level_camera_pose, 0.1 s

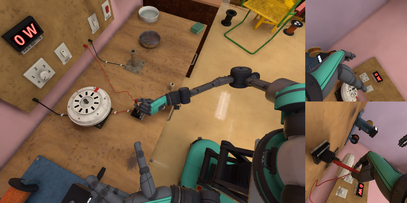R -56 626 305, -91 14 39, -40 -2 -92, 1, tips 16 35 125, 16 58 125, 6 44 67, -10 42 59, -21 40 53. L -72 348 22, -59 -6 80, 80 -1 60, 96, tips 15 12 123, 21 -106 124, 4 -106 125, -13 -107 122, -28 -104 102. Camera 1558, 2 89 45, 100 -2 0
R486656326409514539460498408001t500500500i500500500m500500500r500500500l500500500 L482587255441494580580499560096t500500500i500500500m500500500r500500500l500500500

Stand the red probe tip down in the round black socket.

R486657326409514539460498408000t500505499i500495499
